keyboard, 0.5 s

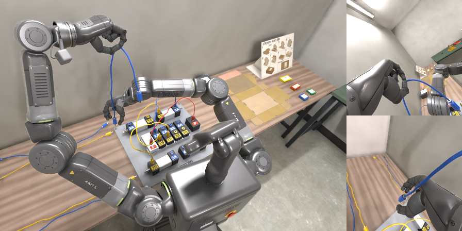R -187 720 566, -11 97 -23, -88 1 47, 42, tips 15 18 124, 24 76 126, 7 75 125, -10 40 66, -22 39 60. L -122 353 557, 53 75 39, -60 66 -45, 0, tips 18 -39 107, 20 -52 109, 7 -45 63, -10 -43 56, -22 -42 51. Base. Camera 1863, 7 76 64, 100 -10 0

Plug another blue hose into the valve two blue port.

R> d1 f2 s1 x18 thumb 0 6 0 index 0 -10 0 middle 0 -9 0
